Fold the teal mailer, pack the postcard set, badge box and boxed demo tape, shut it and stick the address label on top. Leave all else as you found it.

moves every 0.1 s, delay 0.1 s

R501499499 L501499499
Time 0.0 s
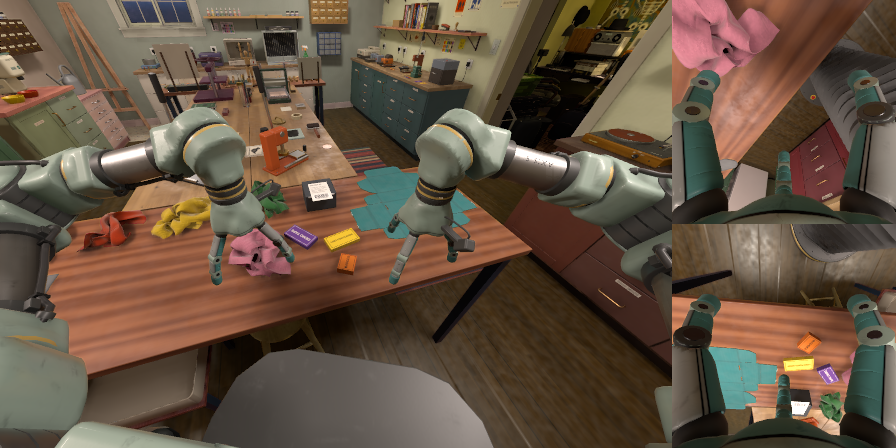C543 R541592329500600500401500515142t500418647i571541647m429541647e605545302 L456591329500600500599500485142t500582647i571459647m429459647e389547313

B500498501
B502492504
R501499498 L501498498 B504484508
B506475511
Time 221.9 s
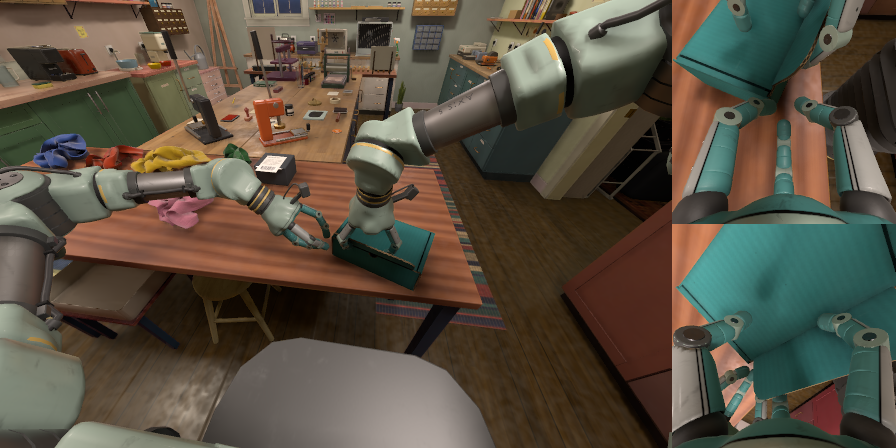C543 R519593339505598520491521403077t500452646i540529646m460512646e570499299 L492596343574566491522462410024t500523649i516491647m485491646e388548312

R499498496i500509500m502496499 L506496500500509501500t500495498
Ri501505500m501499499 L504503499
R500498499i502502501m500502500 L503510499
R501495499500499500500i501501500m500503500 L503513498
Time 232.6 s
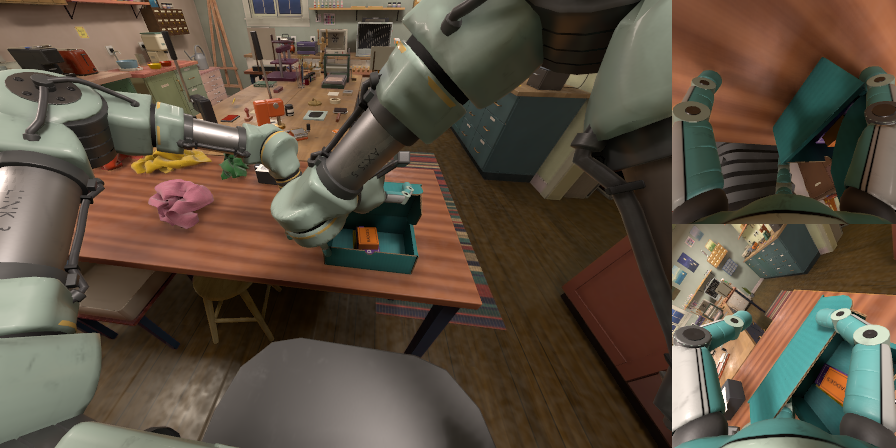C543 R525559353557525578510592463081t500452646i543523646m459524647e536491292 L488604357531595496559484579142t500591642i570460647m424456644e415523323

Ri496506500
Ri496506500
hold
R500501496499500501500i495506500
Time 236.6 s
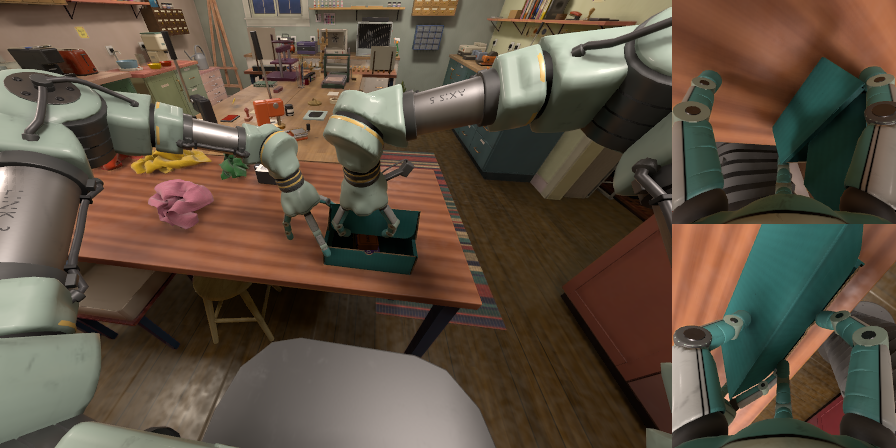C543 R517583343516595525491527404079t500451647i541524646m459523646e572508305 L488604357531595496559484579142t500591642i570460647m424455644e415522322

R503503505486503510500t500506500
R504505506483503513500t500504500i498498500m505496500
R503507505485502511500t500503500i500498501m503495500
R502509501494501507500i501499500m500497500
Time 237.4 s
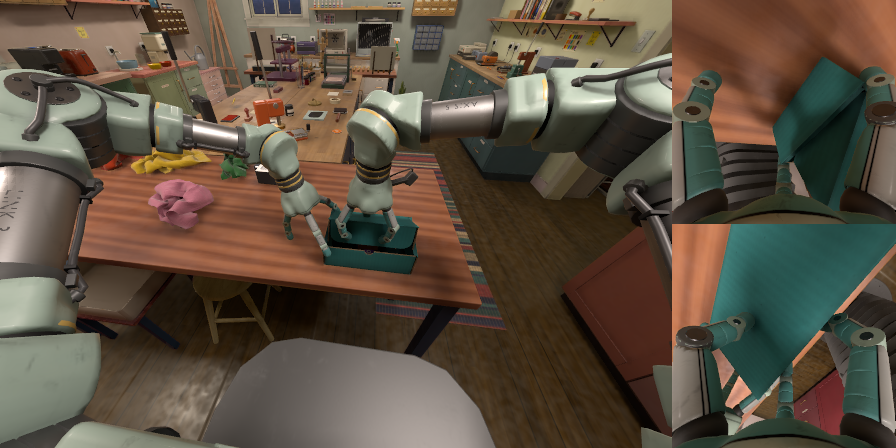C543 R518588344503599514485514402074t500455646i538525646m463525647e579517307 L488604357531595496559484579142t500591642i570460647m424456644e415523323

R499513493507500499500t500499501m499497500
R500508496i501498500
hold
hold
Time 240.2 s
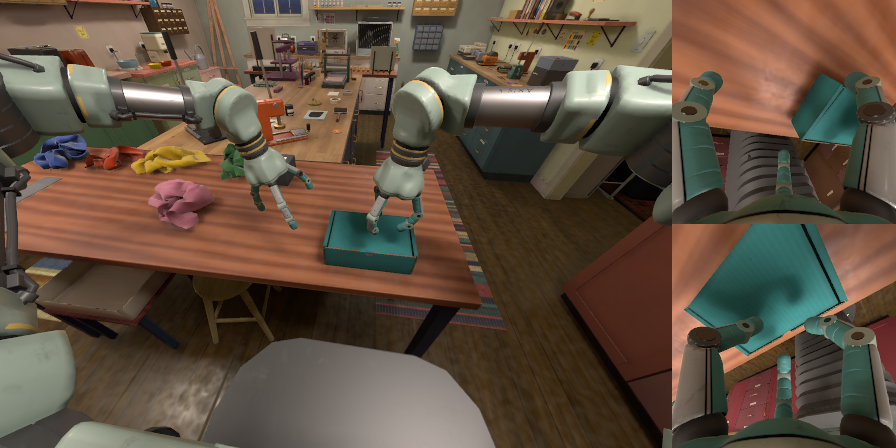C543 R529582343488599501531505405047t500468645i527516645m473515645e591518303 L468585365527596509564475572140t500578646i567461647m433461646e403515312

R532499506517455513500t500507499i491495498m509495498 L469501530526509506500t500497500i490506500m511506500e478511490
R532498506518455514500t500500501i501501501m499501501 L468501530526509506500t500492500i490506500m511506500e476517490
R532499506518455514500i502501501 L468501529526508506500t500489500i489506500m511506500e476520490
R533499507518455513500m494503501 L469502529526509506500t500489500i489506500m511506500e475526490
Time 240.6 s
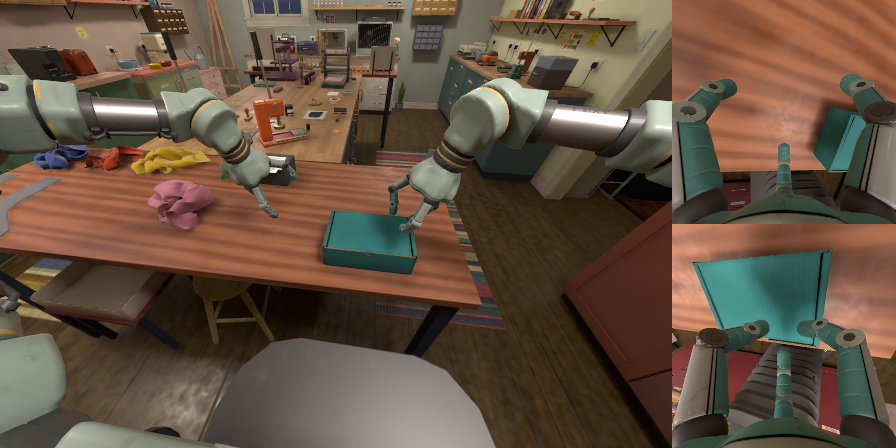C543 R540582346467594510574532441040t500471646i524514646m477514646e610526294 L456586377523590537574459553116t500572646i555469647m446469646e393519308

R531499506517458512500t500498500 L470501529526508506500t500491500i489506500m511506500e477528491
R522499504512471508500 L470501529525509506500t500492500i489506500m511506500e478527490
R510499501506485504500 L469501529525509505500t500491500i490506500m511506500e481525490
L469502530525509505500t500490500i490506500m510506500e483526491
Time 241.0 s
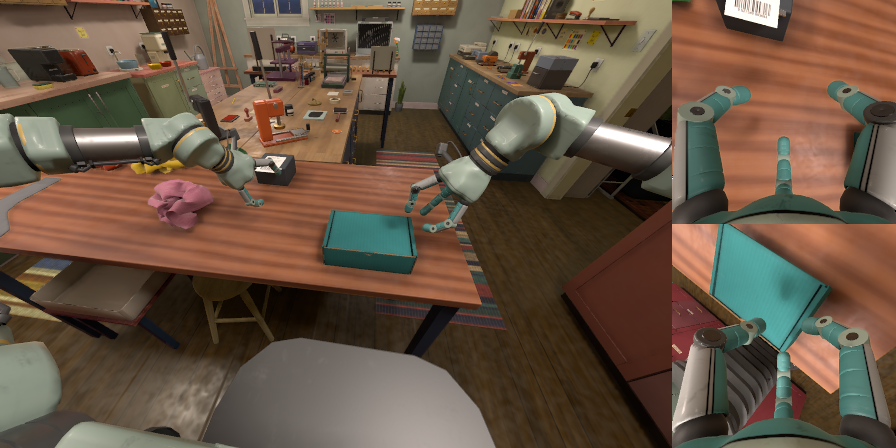C543 R549582348451587508586550486047t500468647i527516647m472516646e620535287 L445587389522576561582451530088t500560646i541476647m459476646e384528304

L471505530525508505500t500490500i490506500m510506500e487527494
L478507530522506504500t500490500i490506500m510506500
L485510530519505503500t500488500i496503500m504503500
L494513528515503501500t500488500i496503500m504503500
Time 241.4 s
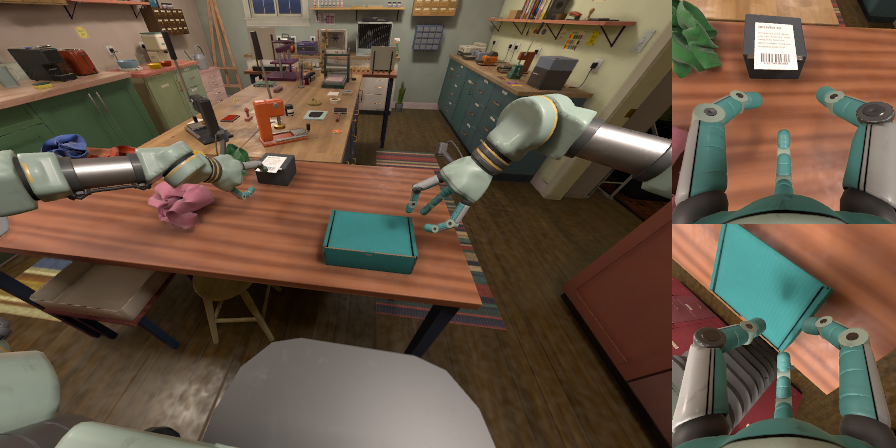C543 R550581348451587507586550488048t500468647i527516647m472516646e621535287 L436588401526556579587451507061t500547646i530483647m471483646e378537300

L500515525512502500500t500488500i497502500
L505515522509501499500t500495500i499500500m501500500
L506514520507500498500t500494498i490505497m510505497
L505509513t500498500i499501500m501500500
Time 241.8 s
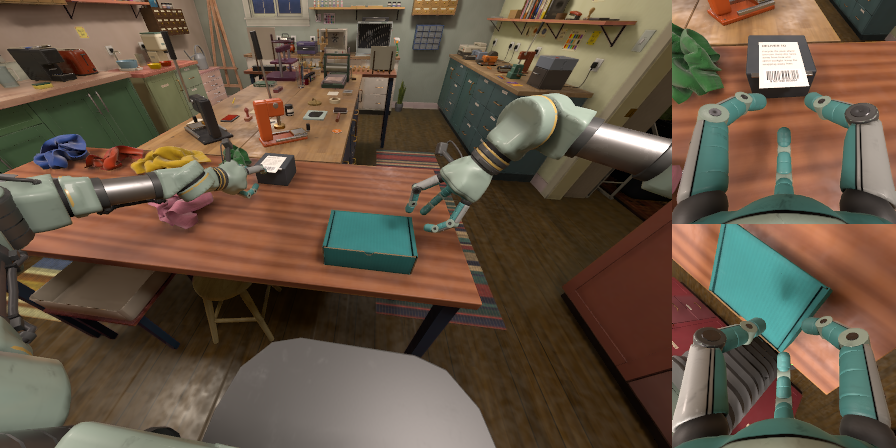C543 R550582348451587507586550488048t500468647i527516647m472516646e620535287 L436595412528543586587450497047t500534646i526485646m475485646e381550305

L503504506t500496501
Li503498501
Lt500494498i492504497m507505497
Lt500499499i500499500m499500500
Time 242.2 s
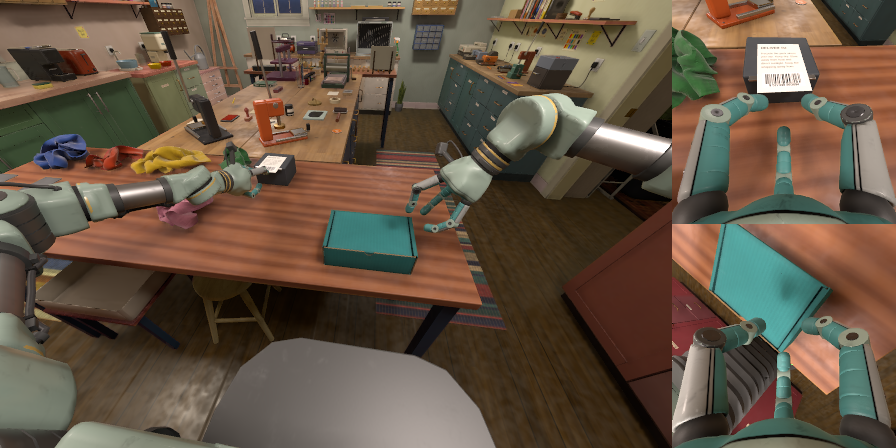C543 R550582348451587507586550488048t500468647i527516647m472516646e620535287 L436596414528542586586449497044t500531647i525486646m475485646e382552306

L500498500t500497500i499501501m501501501
L503499508501500500500t500498501i499501502m501500502
Re498500502 L506499518502500499500t500497501e514512514
L509499523503500499500t500496500i496502500m504502500e519516518
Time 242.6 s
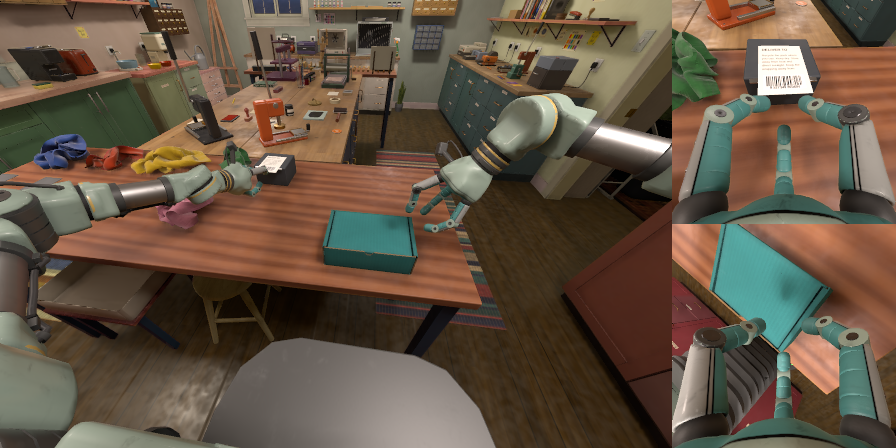C543 R550581348451587507586550488048t500468647i527516647m472516646e621535287 L437596416528541587586449496037t500527646i522487647m478487647e382552307

L508499522t500495500i495503500m504503500e518514516
L506498517t500495500i495503500m504503500e517509515
L504498512t500495500i495503500m504503500e514505512
L503497506t500495500i495503500m505502500e509501507
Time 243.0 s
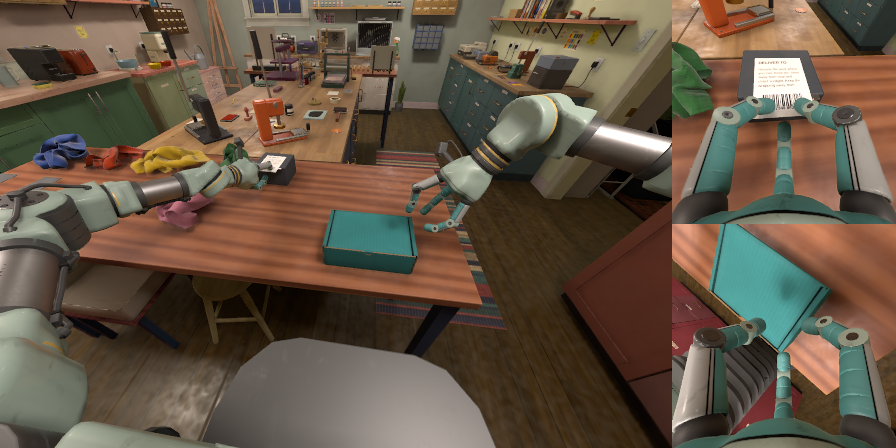C543 R549582348451587507586550488048t500468647i527516647m472516646e620535287 L439596424528539587586449495025t500521646i517490647m482490647e388557312

L501499502t500495500i495503500m505502500
Lt500495500i495503500m505502500
Lt500495500i494503499m505503500
Lt500495500i494503499m505503500
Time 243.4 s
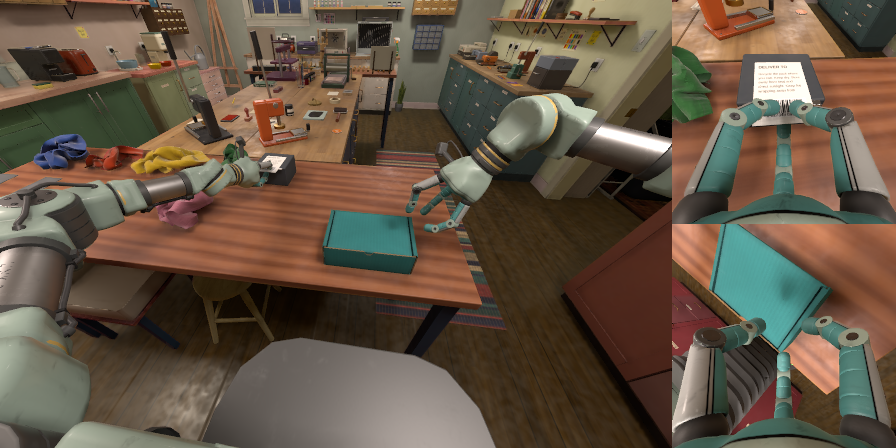C543 R550581348451587507586550488048t500468647i527516647m472516646e620535287 L440596426528539588586449495013t500515646i513494647m487492647e389557313

Lt500495500i498500499m505503500
L501499498t500495500m505503499
Lt500495500m505503499
Lt500498499i495501498m504503498
Lt500494496i489505495m510507494
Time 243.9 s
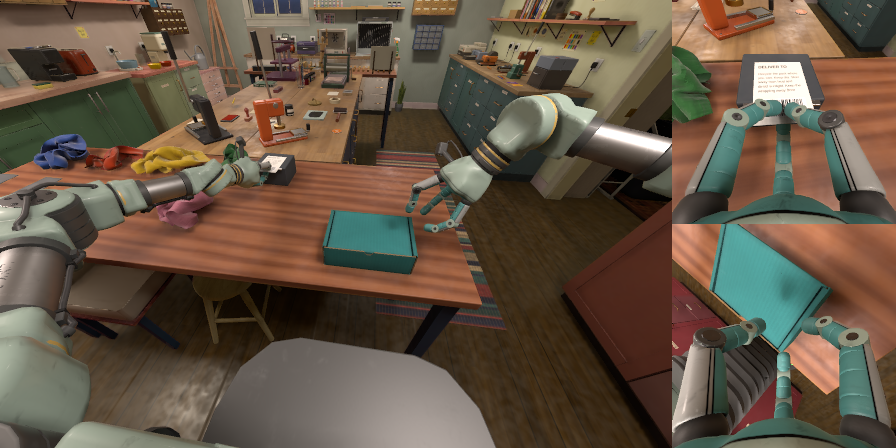C543 R550581348451587507586550488048t500468647i527516647m472516646e620535287 L440596425528539588586449495006t500509647i512495647m492494648e389557313

Lt500490493i483508491m516510489
Lt500488493i483507490m518511487
L499497495i486504492
L498492490i486504492m517511488
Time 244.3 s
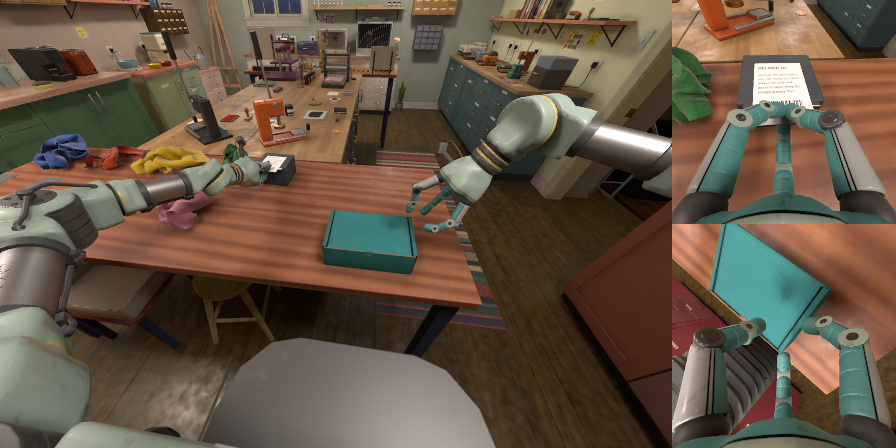C543 R550581348451587507586550488048t500468647i527516647m472516646e620535287 L440595426528539588586448495000t500508646i507499645m493495646e389557313

L495478481498500501500i485506491m515511489
L492462470497500501500
L497452462496504502500t500491495i487505492m513509491
L509455458496510503500t500489494i486506491m514510489e484459480
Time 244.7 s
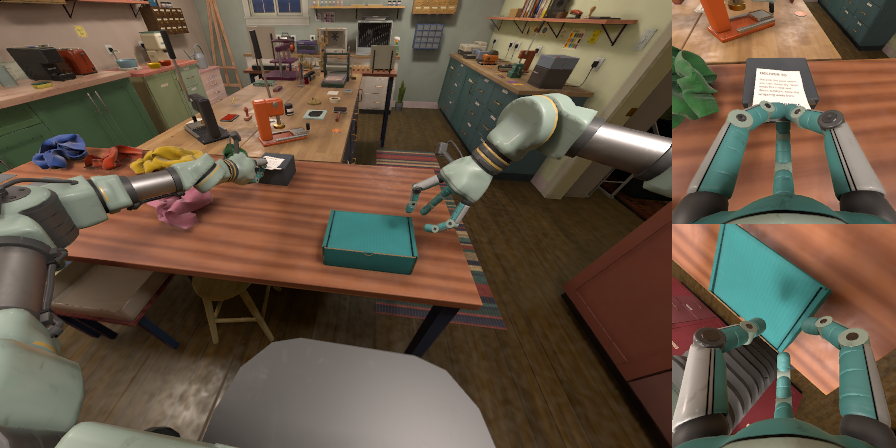C543 R549582348451587507586550488048t500468647i527516647m472516646e620535286 L438589420528540587586449496000t500507645i507499645m495496646e385552309

L528468458496518504500e491462485
L543482458496525504500
L551492461497528505500m514510490
L552494463498528504500e507487504
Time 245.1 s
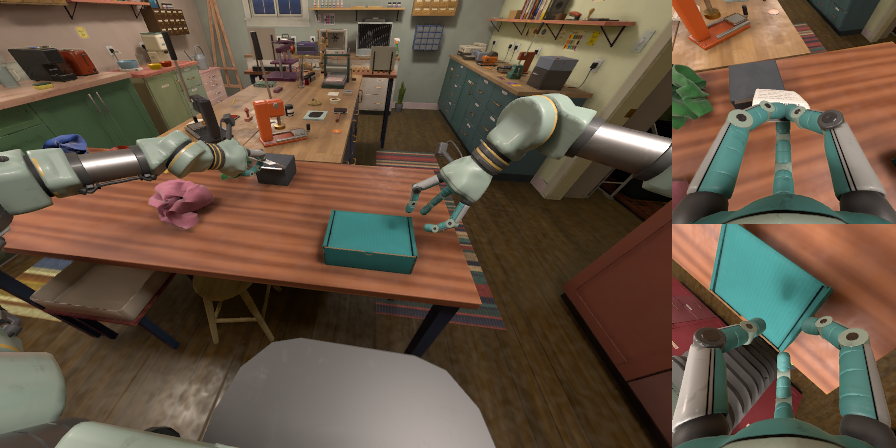C543 R550582349451587507586550488048t500468647i527516647m472516646e620535287 L446577405542546578586452482000t500507645i507499645m495496646e380538303

L552495464498529504500e508501509
L556495461498531504500
L560494458498533505500
L562495456498534505500t500491495i487505493m513509491
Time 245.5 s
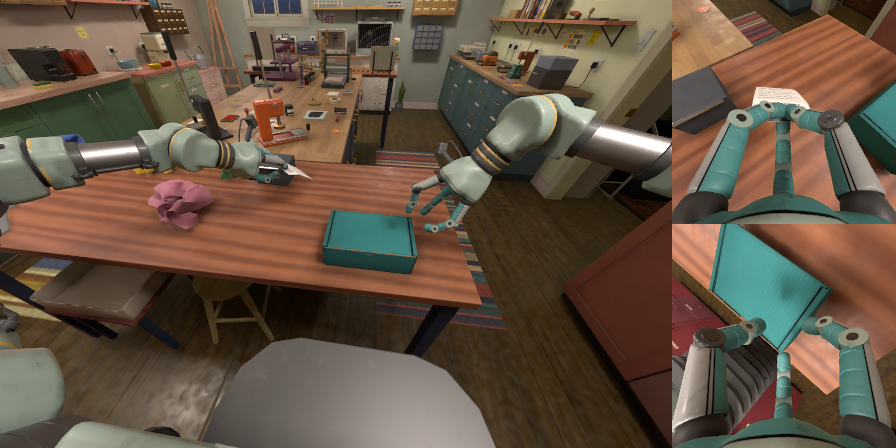C543 R550582348451587507586550488048t500468647i527516647m472516646e620535287 L465576391564551557577456453000t500507645i507499645m495496646e382536304

L562495457498534505500t500490494i486505492m513510490
L562495458498534505500m514510489
L563494458498534505500t500493496i489503494m510508493
L563494458498534505500t500493497i490503495e547498532
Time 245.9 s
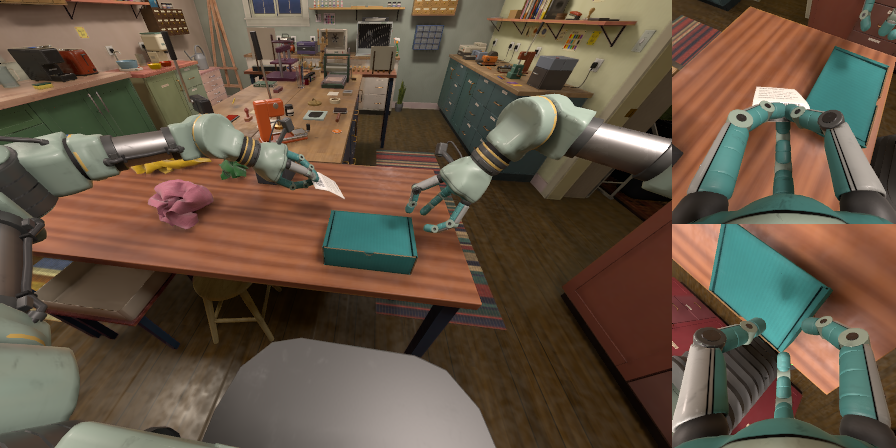C543 R550582348451587507586550488048t500468647i527516647m472516646e620535287 L488575375578557525554459426000t500507645i507499645m495495646e390539312

L563495458498534505500e555494532
L562495458498533505500
L554495463498529504500
L533496476498518502500m510508493
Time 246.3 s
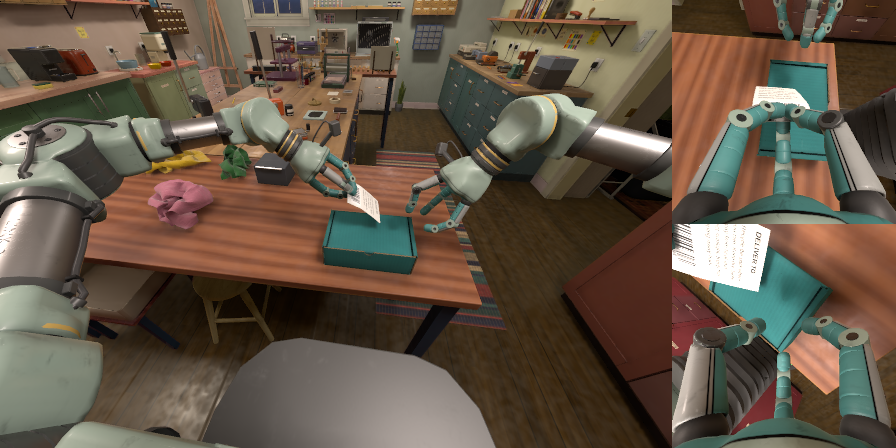C543 R550582348451587507586550488048t500468647i527516647m472516646e620535287 L511573359577563489521459411000t500508646i507499645m494495646e408536323

hold
L500499498500501500500
L498499499
hold
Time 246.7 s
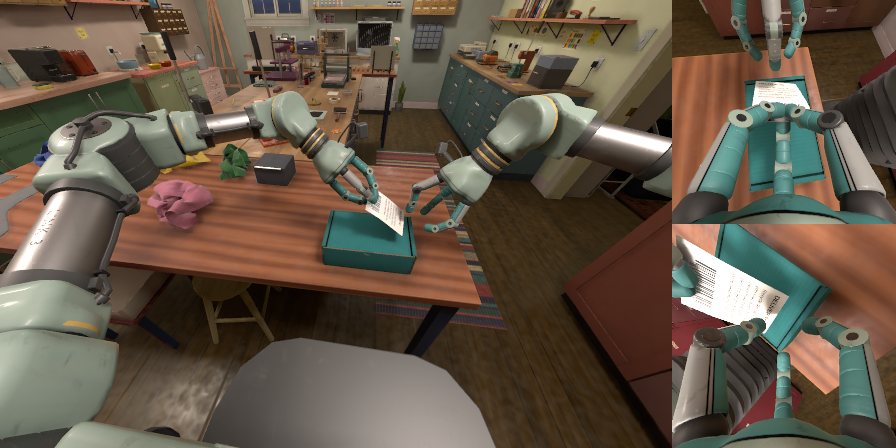C543 R549582348451587507586550488048t500468647i527516647m472516646e620535287 L520573352573564476507458410000t500508646i507499645m494495646e417536327

hold
R489501501 L495512500
R478503503 L489525501
R469504504 L483534502500499500500
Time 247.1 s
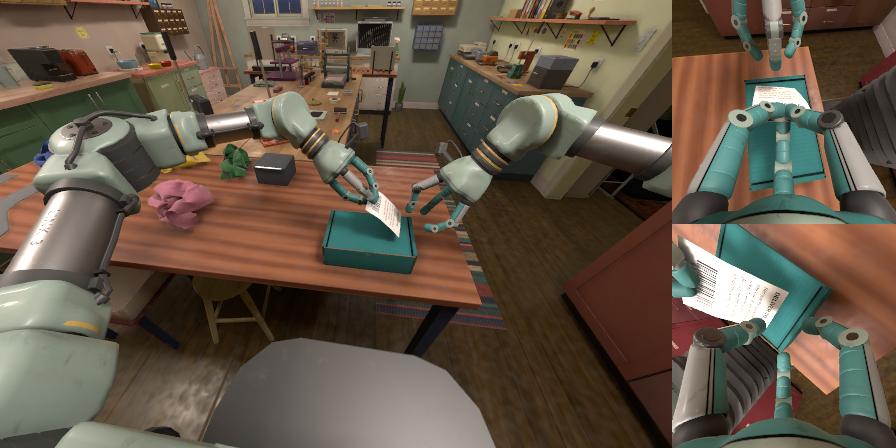C543 R547582349451587507586550488048t500468647i527516647m472516646e618535289 L519575353573564476507458410000t500508646i507499645m494495646e416539327

R468503504 L482533502
R468503503 L483528501
R470504503 L486524500
R472509503 L490518499
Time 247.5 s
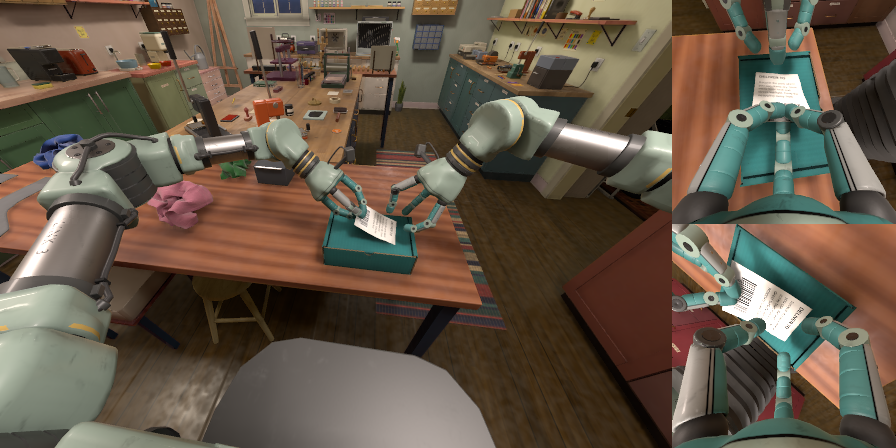C543 R538583350451587507586550488048t500468647i527516647m472516646e614535293 L514586354573564477508458410000t500508646i507499645m494495646e413544326

R476513502 L494513499
R483516501 L498506499
R490517500
R496517499 L500499499
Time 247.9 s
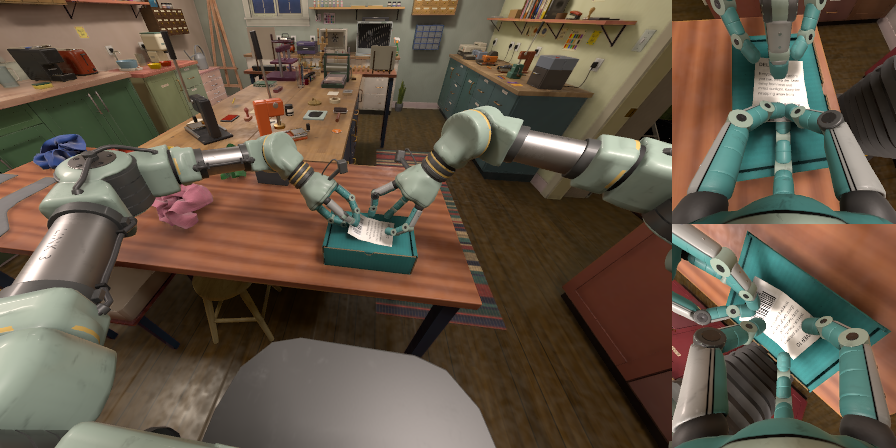C543 R529588352451587507586550488048t500468647i527516647m472516646e609537298 L511592354573564477508458410000t500508646i507499645m494495646e411548326

R499516499
R500509499
hold
Ri502503501 L500499499
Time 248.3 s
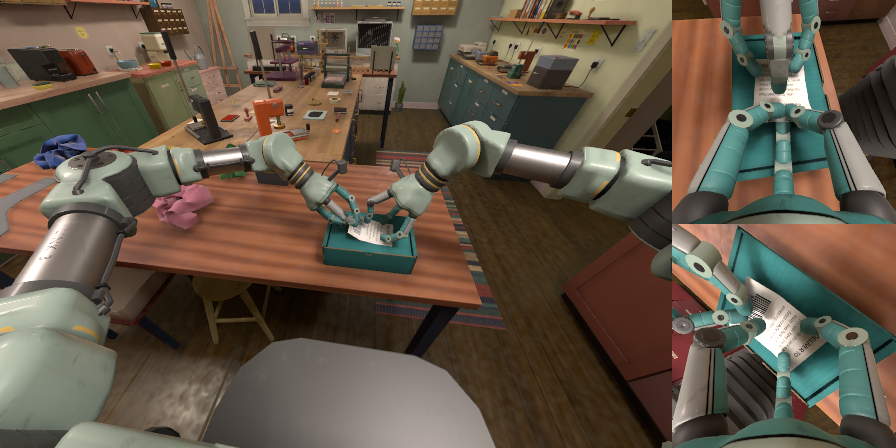C543 R527593352451587508586550488046t500468647i526514646m472516646e608541299 L511592354573564477508458410000t500508646i507498645m494495646e411548326

hold
Ri502504501
Ri503505502m500501501 Lt500495497i493503496m508506495
L501497498t500498499i497501499m503502499
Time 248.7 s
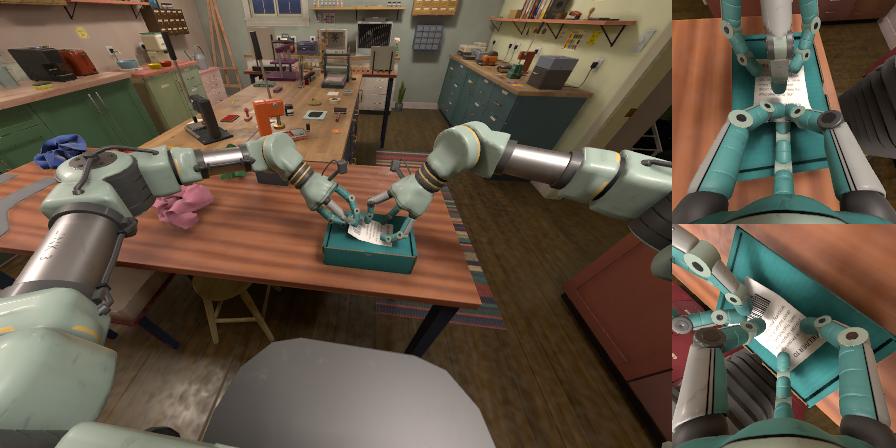C543 R528593352451587508586550488046t500468647i526513646m472515646e608541299 L511592354573564477508458410000t500508646i507498645m494495646e411548326

Ri503506502 L503496498t500501500i501500500m499500500
L503494498t500502500i502499500m498499500
Ri504506502m500502501 L503493498t500503500i503498500m497499500
R500503498i504507502 L501492498t500504500i503498500m496498500
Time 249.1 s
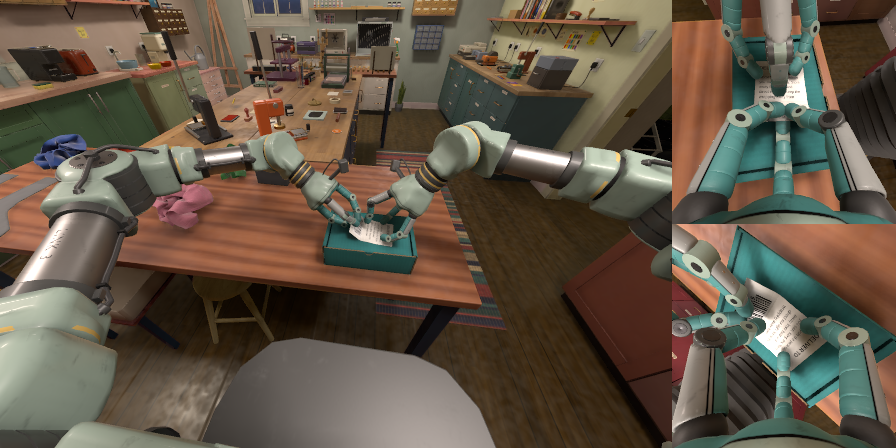C543 R528593352451587508586550488046t500468647i526514646m473515647e608541299 L512591354573564477508458410002t500509646i508498646m493494647e411547326

Rm500502500 L500493498t500512500i510493500m487493499
Ri504507502 L499495499t500516501i514490501m481490499
Ri504508502m499502500 L500497499m480491498
Ri505508502 Lt500507500m485495498
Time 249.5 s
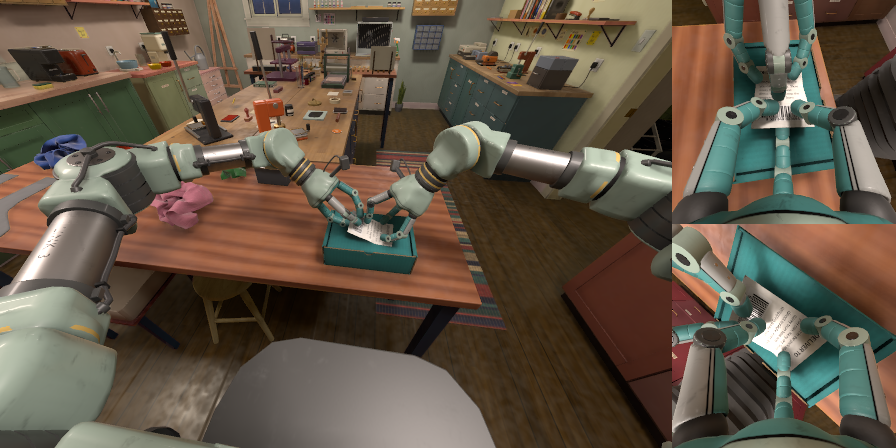C543 R527593352451587508586550488046t500468647i527514646m473515647e608541300 L512589354573564477508458410025t500521646i517492646m482487647e411546326

Ri505509502 Lt500503500m490498499
Ri505510502 Li501499500m493500499
L496498500m496501500
R500504498i505510503 L494498500m499501501
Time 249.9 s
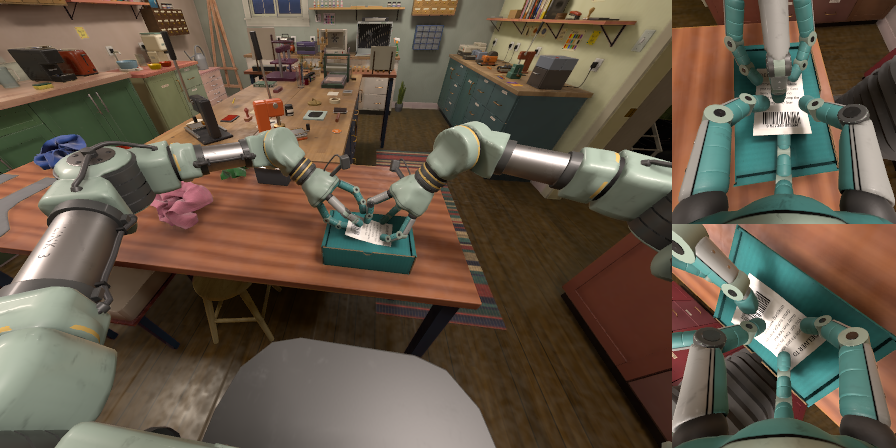C543 R527593352451587508586550488047t500468647i527514646m473516646e608541300 L512589354573564477508458410045t500528647i524487646m469483645e411546326

R501506499i505510503 L490496501m501501501
Ri505511503m498501501 L481494502m504502501e490494495
L473492503501500500500m506502501e484495492
Ri506512503 L464493504501497500500m506502501e474496486
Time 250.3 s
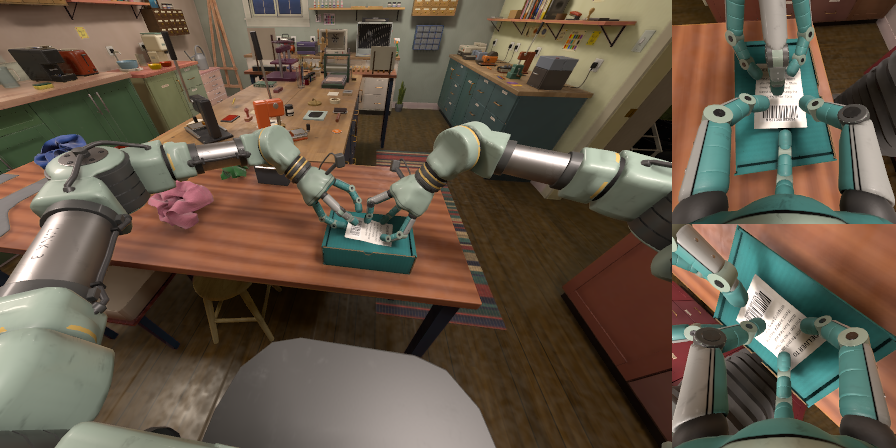C543 R527593352451587508586550488046t500468647i526514646m473516646e608541300 L509588354573564477508458410044t500528647i524486646m470484646e409545325

R500506498499500499500i507512503 L459496504502494500500
R498506498497500491500i507513503m498502501 L456508505502492500500
R497507499496500482500 L458521505502492500500
R496507499495500476500i507514503m498503501 L472537503502494500500
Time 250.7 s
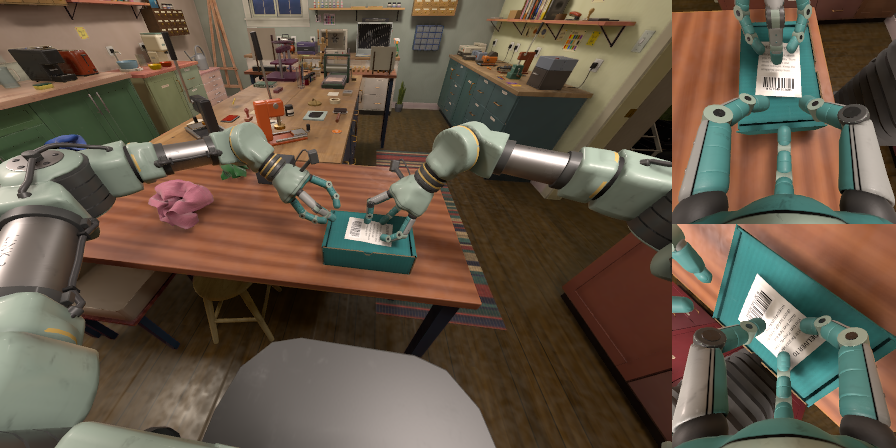C543 R527594353453588508587548488046t500468647i527514646m473515646e607540300 L494587357575564483514460409040t500528647i524486646m475486647e398545319

R497508499495501474500 L488544501502495500500
R498508499495501475500i508515503 L503537498
R498508499496501478500 L509522498
R489507500497501485500
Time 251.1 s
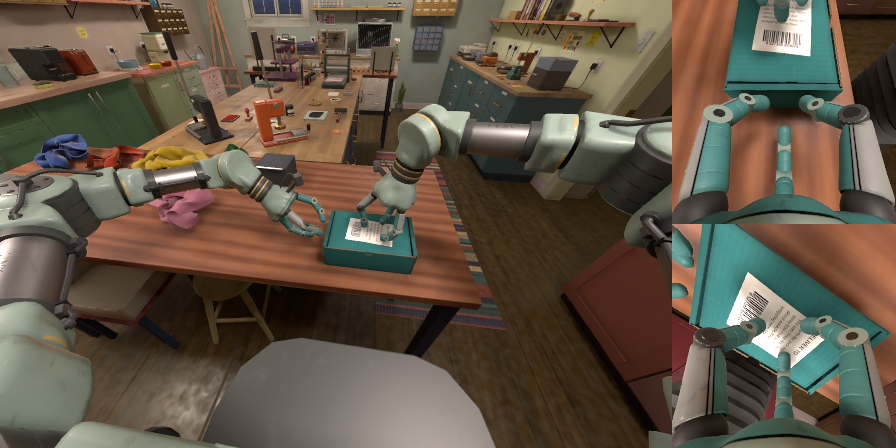C543 R526594353485599503598515486047t500468647i527515646m472516647e588526308 L488602357576564490520462410040t500528647i524486646m475486647e393554316

R478507501
R468506502i509511502 L502499499
R464506503i507505502m500499500
R461506504i506496502m501498499
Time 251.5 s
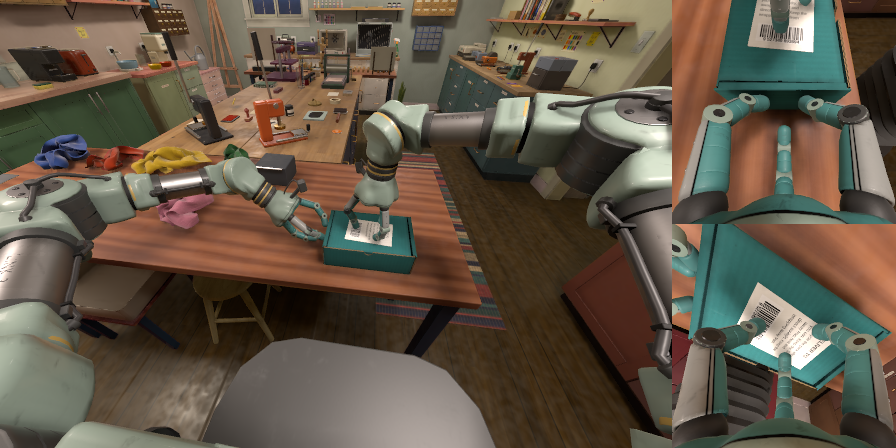C543 R520595354496600503599504485057t500468647i528533646m471518647e578524311 L489604357576565490520462410039t500527646i524486646m475486647e393554316

R463505504498499502500i503490503
R474498502i501485503
R487491499i499482503 Lt500502500
R497490498i497482501
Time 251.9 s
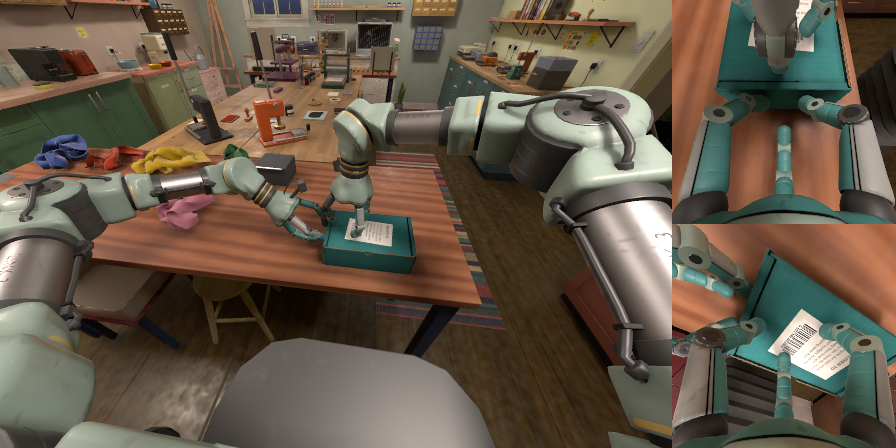C543 R508594356497600502599504485058t500468647i532535647m472516646e566525313 L489604357576564489520462410040t500527646i524486646m475486647e393554316

Ri497487499
Ri497494498 Lt500501501
Ri498498498
Ri498501499 Lt500500501
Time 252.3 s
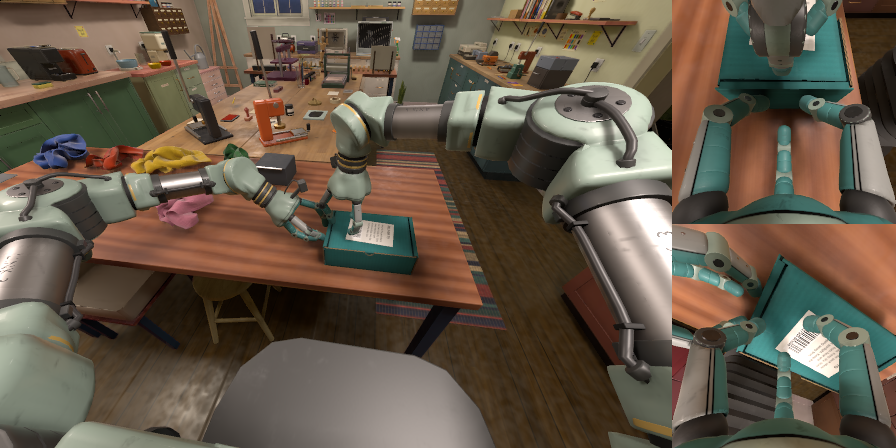C543 R506592355495600501599505485049t500468647i529515647m472516646e566524312 L489604357576565490520462410040t500529647i524486646m475486647e393554316

hold
R507488498 L494491499
R520467495 L479476500t500500499
R536451490501500501500 L466458498e481478484
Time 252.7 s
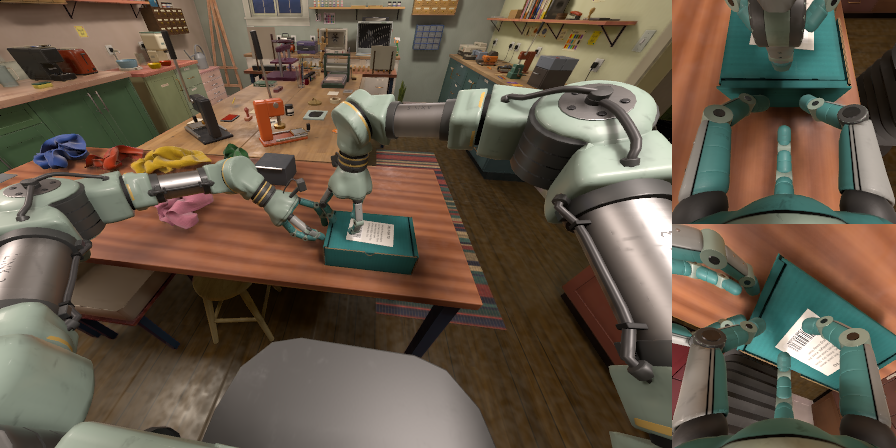C543 R509588354495600501599505486048t500468647i527516647m472516646e568521311 L486601357576565490520462410040t500529647i524486646m475486647e391552314

R549451481501500503500 L461447494
R558462473501500504500 L463442490
R563472468500500506500 L465441489
R565478467500500506500 L471450490
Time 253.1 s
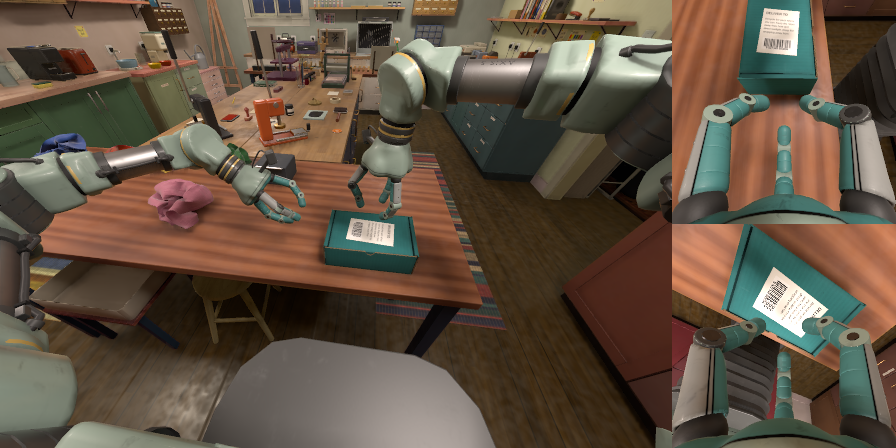C543 R525574348491600503599509486048t500468647i527516647m472516646e583513304 L474583355576564490520462410040t500529646i524486646m475486647e385545308

R566480466500500507500 L482470494t500499500
R554484471500500505500
R532490482500500503500
R511496493
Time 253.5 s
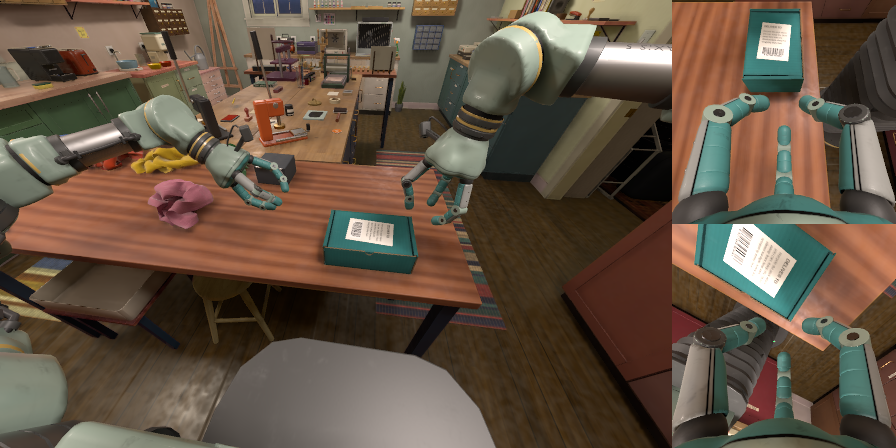C543 R547567337483598503597517486048t500468647i527516647m472516646e607512289 L467573354576565490520462410040t500528646i524486646m475486647e380540303

hold
R499499499
hold
hold
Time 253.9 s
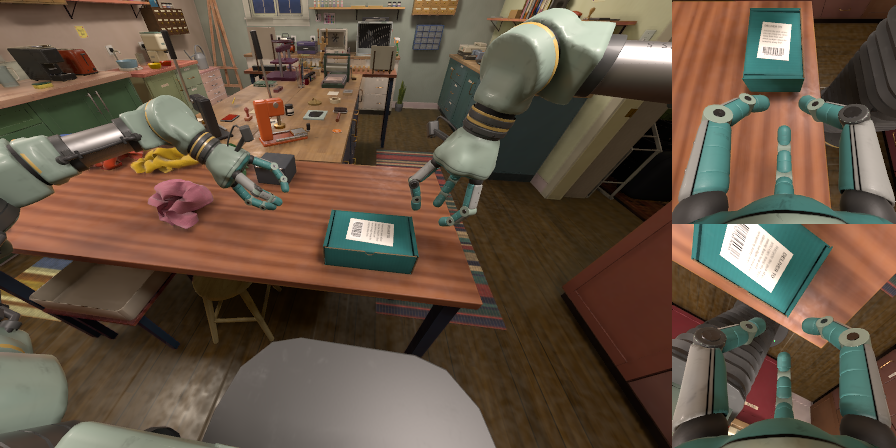C543 R548567336483599503597517486048t500468647i527516647m472516646e610512287 L467573354576564490520462410040t500528646i524486646m475486647e380540303

hold
R501499499
hold
hold
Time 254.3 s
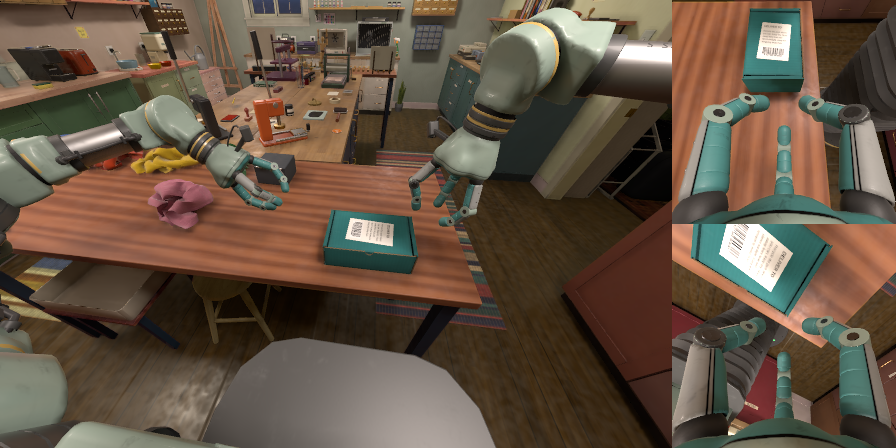C543 R548567336483598503597517486048t500468647i527516647m472516646e610512287 L467573354576565490520462410040t500528646i524486646m475486647e380540303

hold
hold
hold
hold
